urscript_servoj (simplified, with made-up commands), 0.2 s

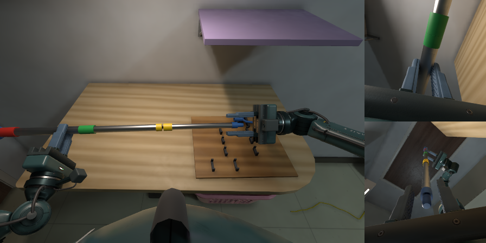R joints 46 62 -68 93 -12 61 -159, 431 -161 178, 1 100 0, -64 1 -77, 40. L joints 44 77 -98 129 -67 -76 35, 429 303 179, 99 1 17, 17 1 -99, 21. Torso joints 420. Base. Head -3 46. Camera 110 -4 529, 70 -4 -72, -5 -100 0
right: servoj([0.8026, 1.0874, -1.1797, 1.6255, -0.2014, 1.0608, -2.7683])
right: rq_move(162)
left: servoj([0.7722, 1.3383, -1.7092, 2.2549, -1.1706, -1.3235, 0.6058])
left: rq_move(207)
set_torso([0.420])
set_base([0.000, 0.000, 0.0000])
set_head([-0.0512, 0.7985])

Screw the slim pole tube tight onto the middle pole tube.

right: servoj([0.8044, 1.0933, -1.1819, 1.6370, -0.2078, 1.0520, -2.7621])
right: rq_move(230)
left: servoj([0.7723, 1.3380, -1.7086, 2.2552, -1.1711, -1.3248, 0.6077])
left: rq_move(254)
